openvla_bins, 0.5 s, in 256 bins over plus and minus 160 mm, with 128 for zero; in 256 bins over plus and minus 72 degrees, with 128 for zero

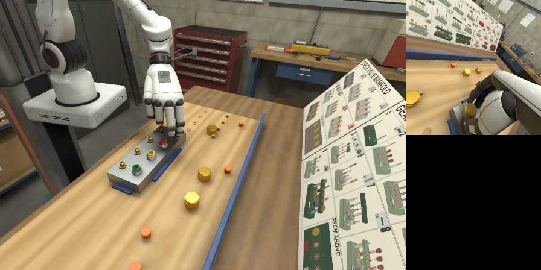R -97 -25 675, -5 82 58, 24 57 -79, 31, tips 21 40 176, 34 92 178, 9 92 177, -14 57 87, -30 57 78. Base. Camera 454, 6 -81 -58

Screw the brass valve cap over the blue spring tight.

129 128 128 122 209 186 28 129 132 127 128 126 128 128 126 128 127 129 123 127 129 124 128 128 128
